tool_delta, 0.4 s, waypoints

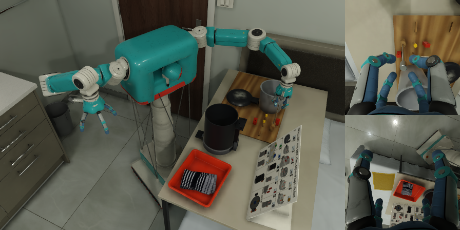R -326 789 788, 0 100 0, 81 0 59, 126, tips 0 -73 123, 72 0 123, 0 72 123, -72 0 123. L 547 1019 1118, 0 100 0, -95 0 -32, 38, tips 0 26 123, 26 0 123, 0 -25 123, -25 0 123. Base. Camera 1239, -2 70 72, 100 3 0

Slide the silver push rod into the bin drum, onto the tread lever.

R500500500i500500500r500500500 L501500500500500500490t500496500i495500500m500504500r504500500 B500500500
